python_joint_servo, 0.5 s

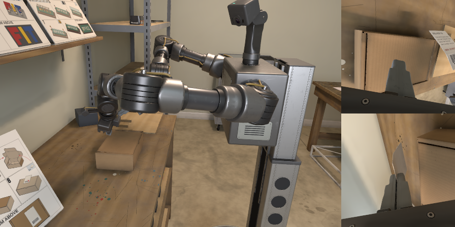R joints 108 18 -113 121 -65 -50 92, 600 -92 996, 81 18 -57, -57 -5 -82, 0. L joints 103 29 -106 95 -45 13 -22, 604 82 978, 17 -53 -83, -11 -85 52, 0. Torso joints 694. Base. Camera 292 1072 1437, 6 -94 -35, -100 -7 3
right.servo_j([1.877, 0.312, -1.968, 2.108, -1.134, -0.866, 1.603])
right.gripper.move(0.000)
left.servo_j([1.801, 0.511, -1.847, 1.657, -0.788, 0.223, -0.376])
left.gripper.move(0.000)
torso.move(0.694)
base.move(0.000, 0.000, 0.000)

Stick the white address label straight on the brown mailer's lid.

right.servo_j([2.051, -0.113, -2.139, 2.089, -1.279, -0.699, 2.215])
left.servo_j([1.799, 0.507, -1.847, 1.653, -0.788, 0.222, -0.376])
